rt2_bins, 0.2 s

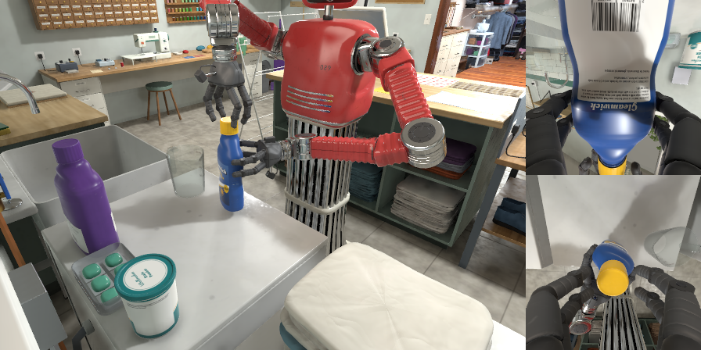R 545 70 294, 0 0 -100, 7 -100 0, 62, tips 19 -39 146, 18 39 146, -18 40 146, -18 -38 146. L 544 70 171, 91 -42 -1, 42 91 0, 102, tips 19 60 147, 18 -59 147, -18 -59 147, -18 59 147. Camera 1073 732 582, -62 -62 -48, -71 71 0

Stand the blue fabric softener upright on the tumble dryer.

0 125 124 146 128 128 128 129 128 128 128 128 128 128 128 128 128 128 128 128 128 130 128 128 128 128 79 128 128 128 128 128 128 128 128 128 128 128 128
